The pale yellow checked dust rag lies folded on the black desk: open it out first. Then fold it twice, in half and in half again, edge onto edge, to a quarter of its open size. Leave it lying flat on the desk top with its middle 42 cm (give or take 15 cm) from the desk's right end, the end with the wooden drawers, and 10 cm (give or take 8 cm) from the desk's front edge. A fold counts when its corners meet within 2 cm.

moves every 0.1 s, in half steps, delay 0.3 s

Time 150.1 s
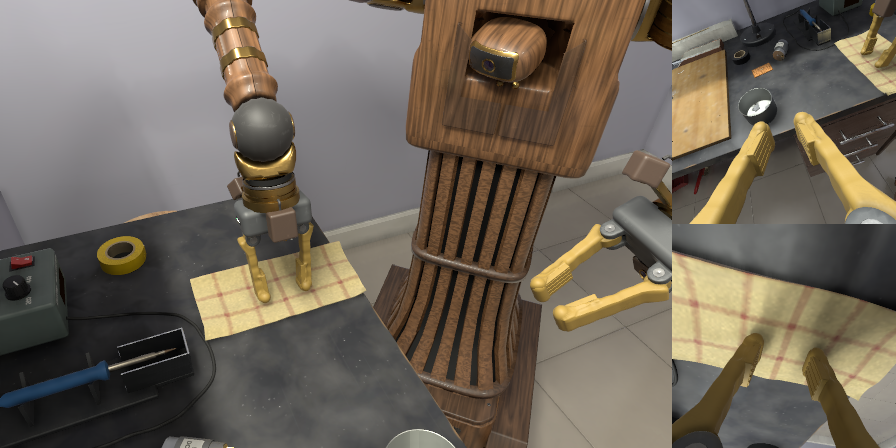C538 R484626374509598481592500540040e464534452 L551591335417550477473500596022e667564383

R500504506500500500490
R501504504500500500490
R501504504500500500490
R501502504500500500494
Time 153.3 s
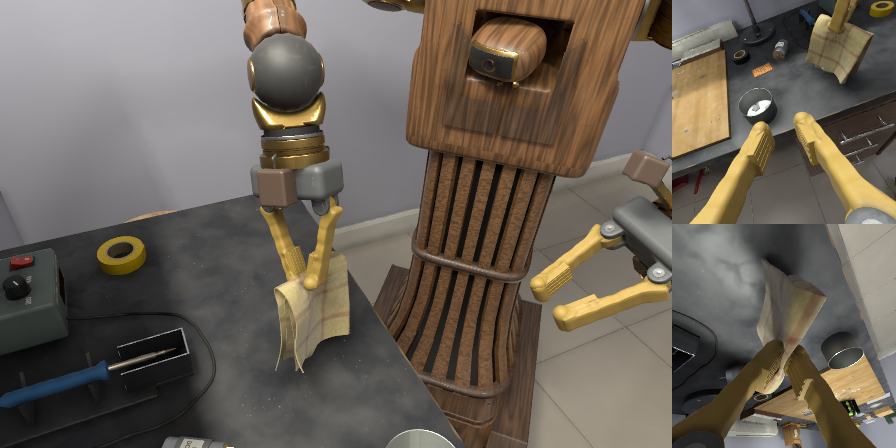C538 R494600349510591460584471454003e477521445 L551591335417550477473500596022e667564383

R518500472493544487500e537534457
R517500471493542487500e538536459
R516502474493542487500e538536459
R516500477493538487500
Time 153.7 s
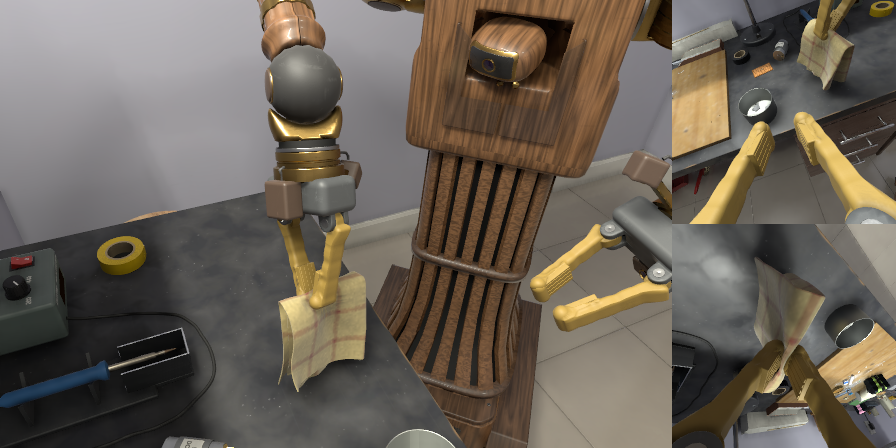C538 R497600343507589455567463436003e483520441 L551591335417550477473500596022e667564383

R515500481496530490500
R510500488496522493500
R506500495497514497500
hold
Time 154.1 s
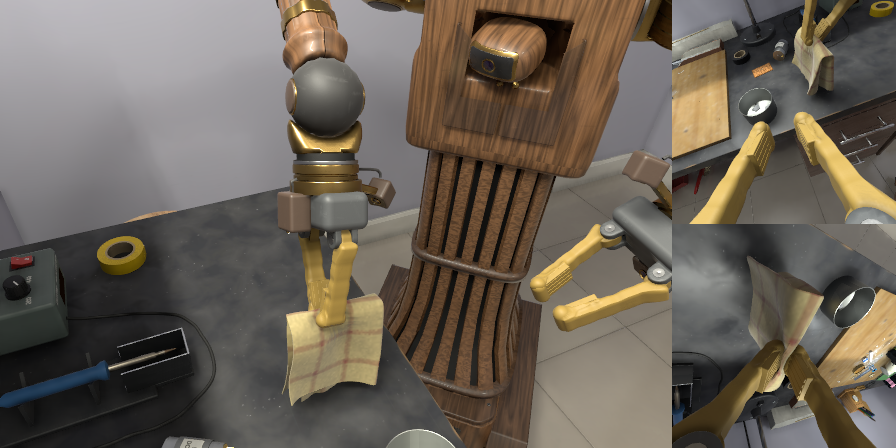C538 R499601337501587451543455422003e491520436 L551591335417550477473500596022e667563383

hold
hold
hold
hold
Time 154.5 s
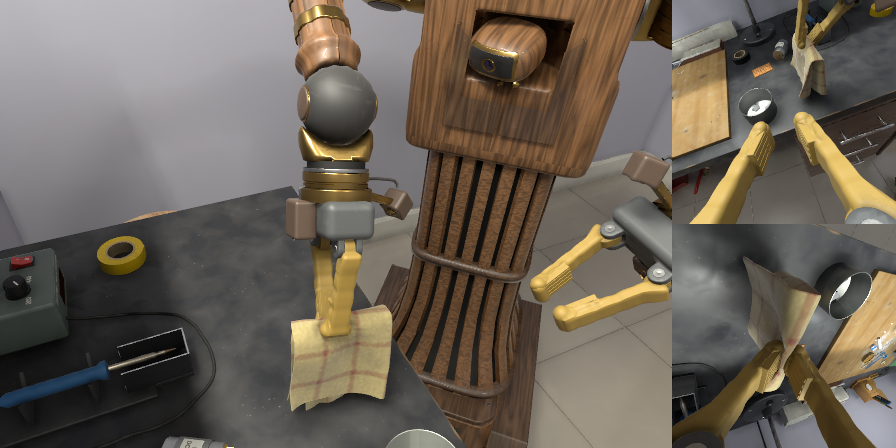C538 R500601335499586450535453419003e493520435 L551591335417550477473500596022e667563383

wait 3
R500510514496500498500
R493522525492500497500
R486530541487500495500
R483526552486500494500
R482522563485500492500
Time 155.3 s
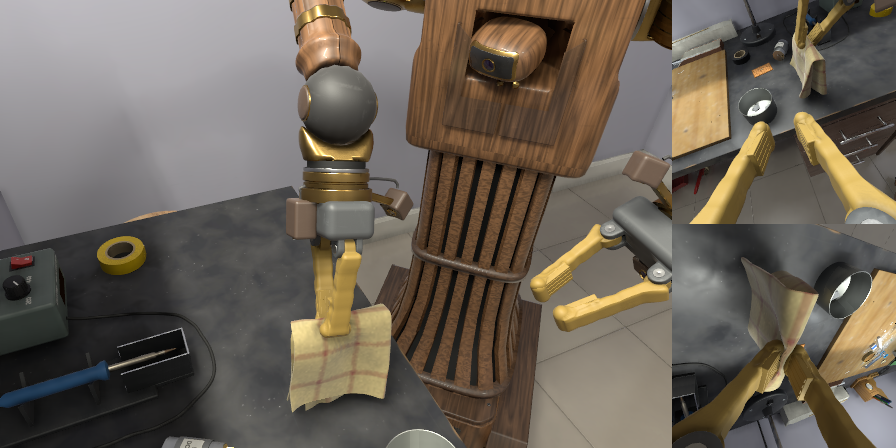C538 R500601335499586449535453419003e493520435 L551591335417550477473500596022e667564383

R481520567485498492500
R482524566485498492500
R485532563486498494500
R487538559486500494500
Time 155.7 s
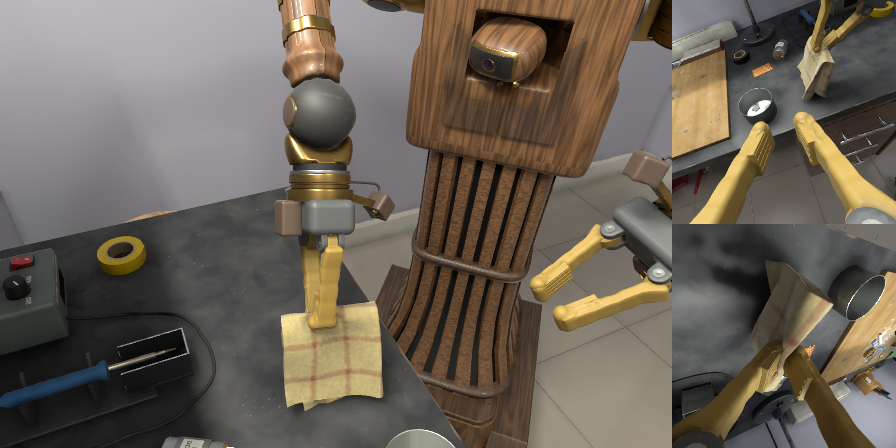C538 R496607343502582443533445423003e490515439 L551591335417550477473500596022e667564383

R485540555486500494500
R486540549486500494500
R486540546486500494500e491542476
R487538542490500495500
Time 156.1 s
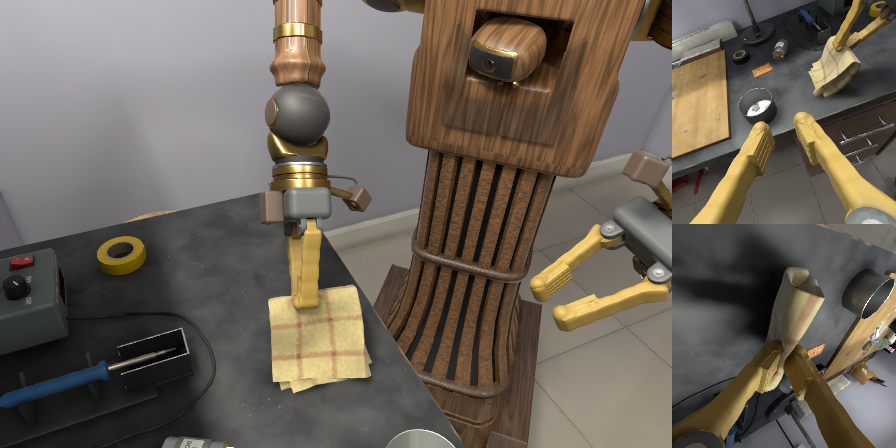C538 R492612354506575435531436429003e496510440 L551591335417550477473500596022e667564383

R489534538493500498500
R490530534496500498500
R493526531
R495516521
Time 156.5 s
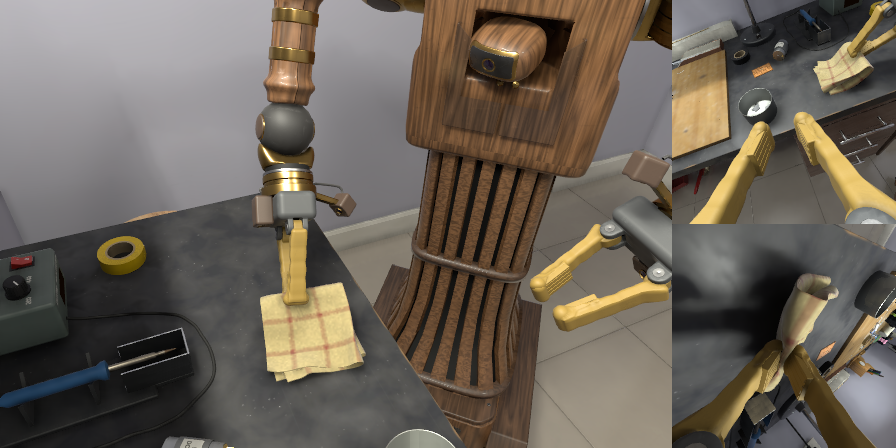C538 R489619361508570429529431434003e496512438 L551591335417550477473500596022e667563383

hold
R503502506
hold
hold
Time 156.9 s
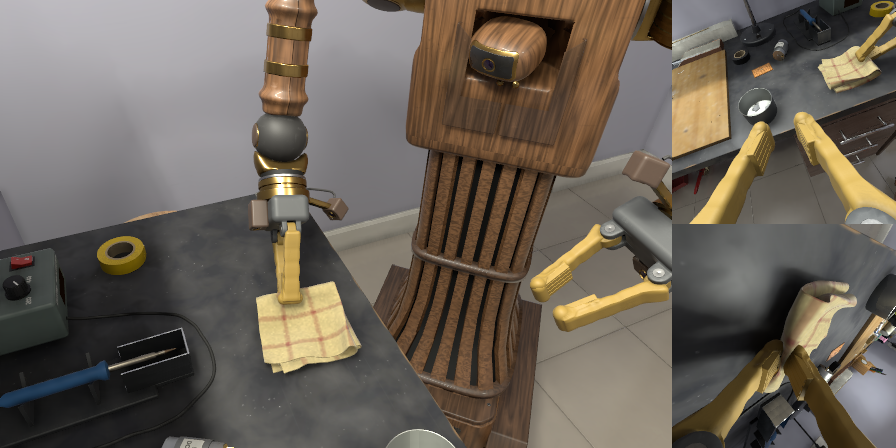C538 R486623366508569428528429435003e495515437 L551591335417550477473500596022e667563383

hold
hold
R507498504
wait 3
R503500503
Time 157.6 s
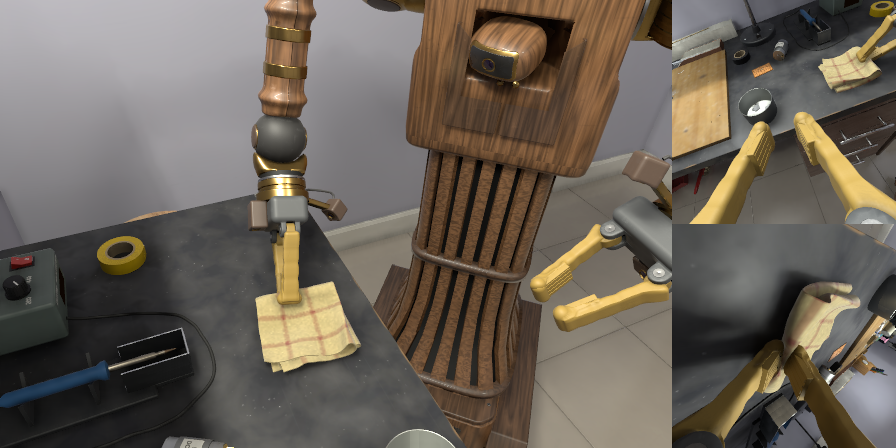C538 R486624366508569428528429435003e495515437 L551591335417550477473500596022e667563383

hold
R503500503500500500513
R504494504
R504490507
R498492521
R490492534
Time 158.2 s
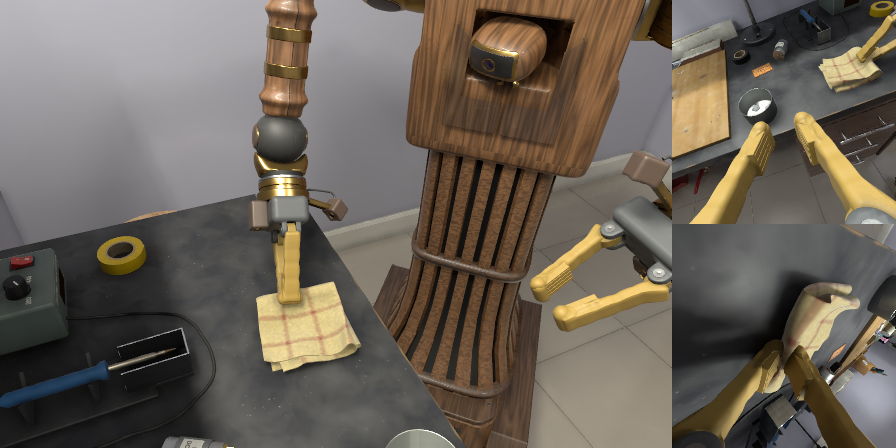C538 R486624366508569428528429435004e495515437 L551591335417550477473500596022e667563383

R484490545
R483486549501500501500
R490468534508500506500
R501450510517502512500
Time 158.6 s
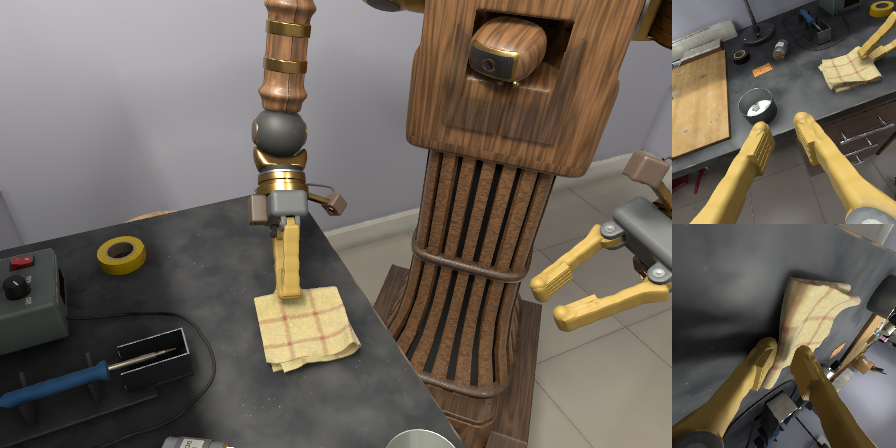C538 R486623368508569428528429435016e494513438 L551591335417550477473500596022e667563383

R517452471523504516500
R533470436528504521500
R543492411529504522500
R549504403528504521500
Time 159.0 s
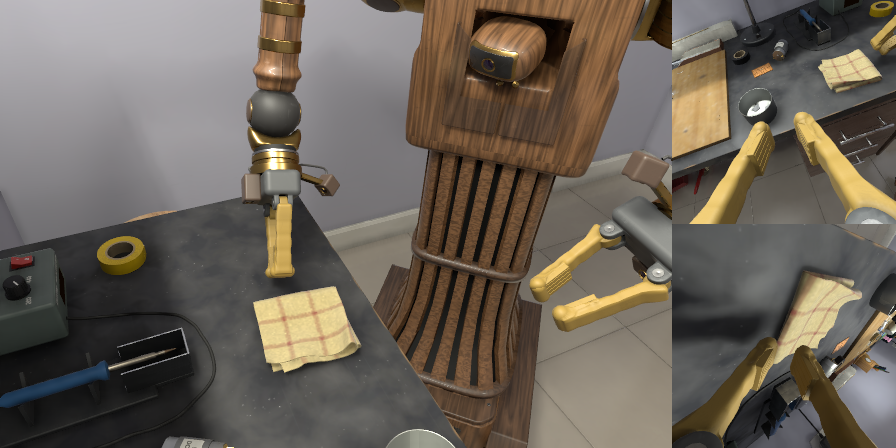C538 R483618374506572431530433432016e494507442 L551591335417550477473500596022e667563383

R547514413522506518500
R545522428518504513500
R538530456511502509500e496580455
R533534480e497568465
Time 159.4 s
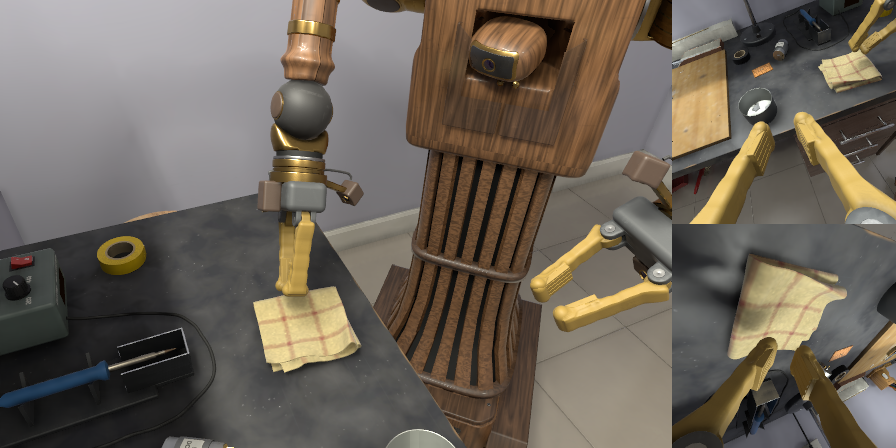C538 R489615360494583444535450421016e503507439 L551591335417550477473500596022e667563383

R531528498501500501500
R534520504
R535510503
R537506504
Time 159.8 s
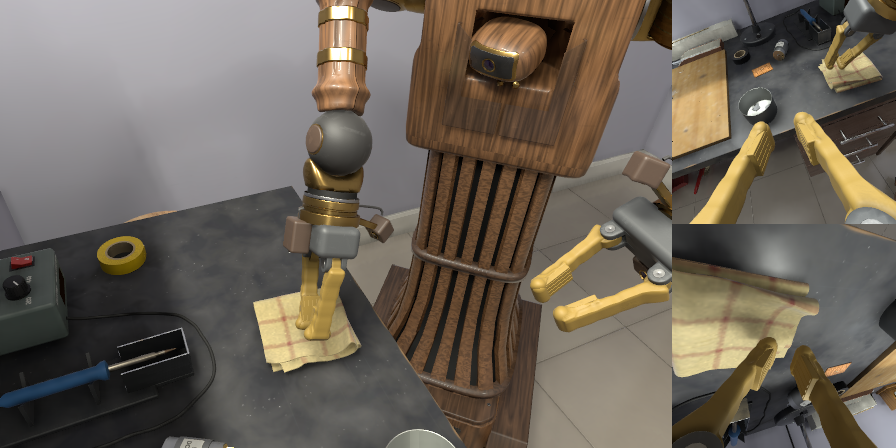C538 R495620350488587452536459416016e507516432 L551591335417550477473500596022e667564383

R537500504
R537498504
R537498504
R537498504
